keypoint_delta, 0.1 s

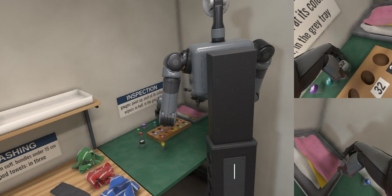R 323 658 1522, -6 99 10, 56 -5 83, 11, tips 17 27 124, 25 66 125, 6 43 74, -13 40 67. L 24 730 1478, 0 100 0, 31 0 -95, 41, tips 17 -18 123, 26 -76 124, 6 -76 124, -13 -40 67. Base. Camera 770, -4 34 94, 99 13 0

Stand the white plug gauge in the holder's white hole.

R500500500497500496503500504t500500500i500500500m500500500r500500500 L500500500497500506502500493t500497500i500504500m500504500r500500499 B500500500
